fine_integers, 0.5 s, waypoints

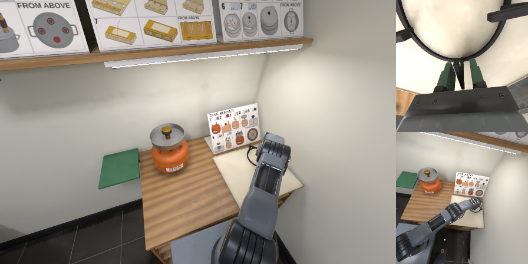R 471 -442 67, 1 0 -100, -69 -73 0, 32. Base. Camera 20 141 842, 72 -23 -66, -31 -95 0
47094,-44186,6706,-29169,11637,-117,3233,0,0,0

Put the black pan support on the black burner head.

47108,-44196,6662,-29171,11635,-120,33,1,-1,1
